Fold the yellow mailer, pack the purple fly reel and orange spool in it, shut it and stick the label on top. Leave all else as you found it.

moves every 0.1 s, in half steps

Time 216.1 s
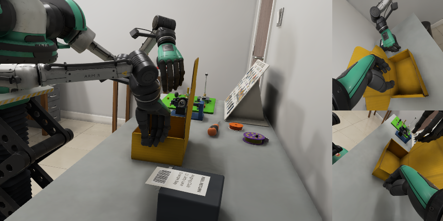C515 R490566420498600493527507596000t512550621i521547624m503551625r488551622l472553609e412519365 L502536466510599498485503599032t516477625i521430626m504431625r488430622l473427609e457533549

Rt502501498i502500500m500499500 L508438469497462503500i500500499m500499500r500499500l499500500
Rt499492501i498506502m500501501 L505438469497462503500l500499500
Rt499494501 L505440469497464503500t500501500i500499500r500499500
Rt499495501i500504502 L507440468497464503500r500499500
Ri501503501 L510440468497462503500m500499500r500499500
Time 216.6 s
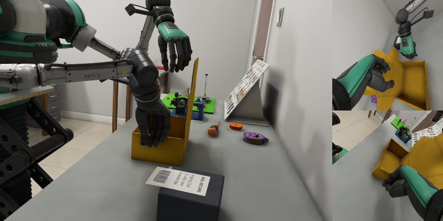C515 R490566420498600493527507596000t513548620i523548625m503551625r488551622l472553609e412519365 L504519458508600499452505588032t515477625i521430625m504430625r488429622l473427609e464526538

Rt499496501 L513446468497462503500i500499500
Rt499495501i502503501 L516452466497462503500r500499500l500499500
L523464462497464503500
Rt498495501 L530472458497464503500t500501500i500499500m500499500r500499500
L538484455498462501500
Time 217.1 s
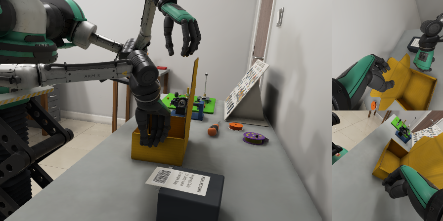C515 R490566420498600493527507596000t513545620i525551626m503552626r488551622l472553609e412519365 L510508448505600499425505566034t515477625i521429625m504429625r488428622l473426609e469516525

Ri499500500 L544494452498464501500e510454463
Rt500512495i498492497m500496498 L542504457498468501500e510452478
Rt502525487i495485493m500492496 L536512465498472501500t500498500i500502500m500502500r500502500l500502500e507460486
Rt503531482i497482491m501490494 L526524475497482500500t500494499i500503500e505476493
Rt502521488i497490495m501491495 L515530484497490500500t500497500m500502500r500503500l500501500e502490506
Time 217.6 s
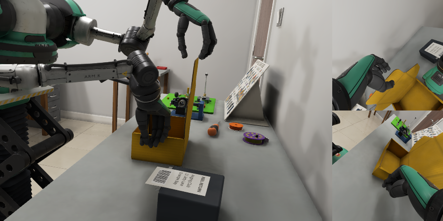C515 R490566420498600493527507596000t512553617i521544623m501552626r488551622l472553609e412519365 L519509438504600500410504544032t515476625i521430625m504429625r488429622l473427609e471505518

Rt501508495i501496498m502494497 L509540495t500494499i500503499m500502499r500503500l500503500e500506513
Rt500499500i502500500m502496498 L503540497t501485496i500508498m500505498
Rt498486506i500508503m502500500 L500526500t500498500i500502500m500501500
Rt497485507i500508504m501501501 L498510501500498500500t501491498i500505499m500503500
Lt499509502i500497501m500500501
